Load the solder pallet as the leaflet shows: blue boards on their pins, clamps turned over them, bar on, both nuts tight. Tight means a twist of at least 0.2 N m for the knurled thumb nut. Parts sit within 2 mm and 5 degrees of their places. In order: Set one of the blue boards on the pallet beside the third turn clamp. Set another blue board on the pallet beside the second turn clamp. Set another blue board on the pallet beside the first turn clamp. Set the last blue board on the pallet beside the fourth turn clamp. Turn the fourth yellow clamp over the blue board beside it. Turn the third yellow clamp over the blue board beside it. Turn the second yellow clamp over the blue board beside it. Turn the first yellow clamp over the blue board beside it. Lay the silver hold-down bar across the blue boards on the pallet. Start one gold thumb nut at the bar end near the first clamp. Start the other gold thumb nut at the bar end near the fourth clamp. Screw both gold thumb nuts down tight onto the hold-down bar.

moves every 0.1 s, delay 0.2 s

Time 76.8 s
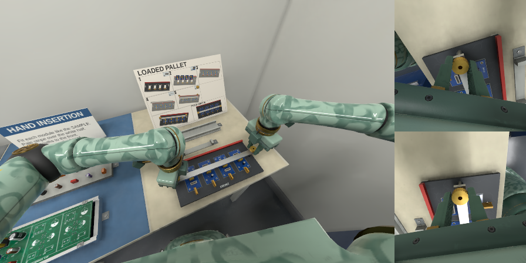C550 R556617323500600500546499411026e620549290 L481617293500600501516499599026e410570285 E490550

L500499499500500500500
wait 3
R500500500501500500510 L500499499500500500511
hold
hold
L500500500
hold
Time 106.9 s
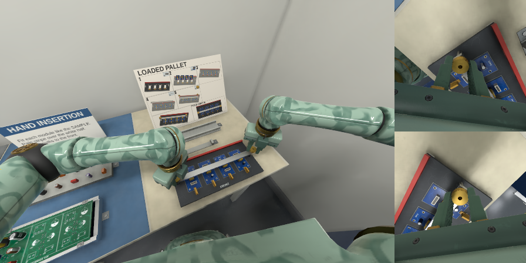C550 R556618322500600500594500467025e620552289 L481618293500600500545500589026e410570285 E490550

hold
hold
R500499500500499500535 L500500500501501500534
hold
L500500499500500500500
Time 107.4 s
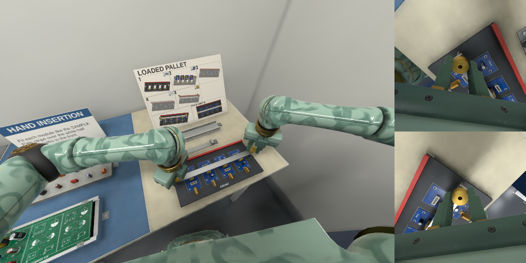C550 R556618323500600500594500466025e620552289 L481618293500600500545500589026e410570285 E490550

R500500499 L500499499
R500495499 L500494500
R500485499 L500484499
R502474497 L500474496
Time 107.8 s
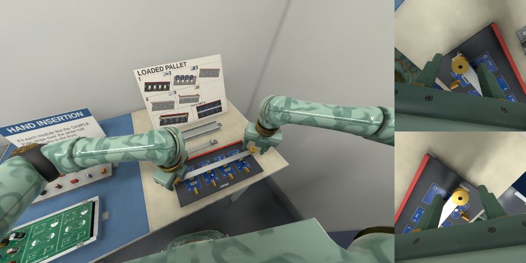C550 R556618322500600500594500467060e620552289 L481617293500600500545500589060e410570285 E490550

R506465494 L500465492
R509462490 L500462486
R512464487 L500464481
R513471487 L500471481
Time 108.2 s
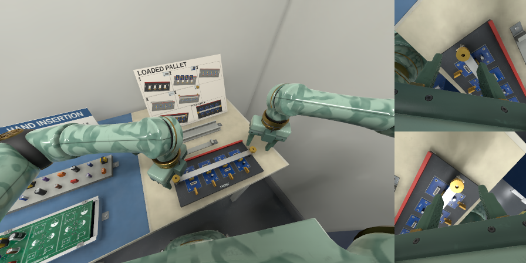C550 R558608321500600500594500467060e622547288 L481608291500600500545499589060e410561288 E490550

R511479489 L500479484
R506488493 L500487490
R503495497
hold
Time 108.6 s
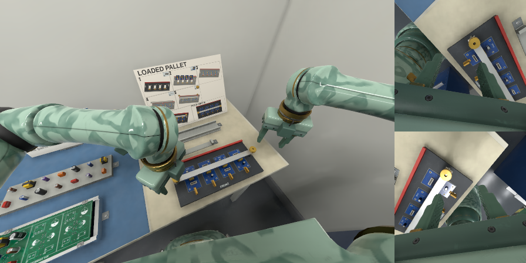C550 R562595317500600500594500467060e626542282 L481595284500600501545499589060e410549292 E490550

hold
hold
hold
hold
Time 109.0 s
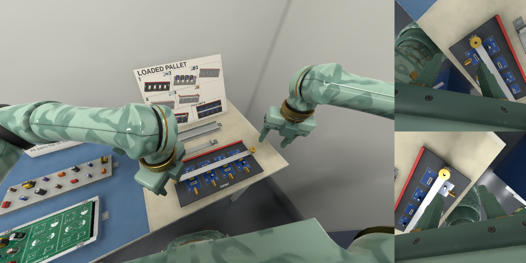C550 R563594316500600500594500467060e627541281 L481594283500600500545500589060e410547292 E490550

hold
hold
hold
hold
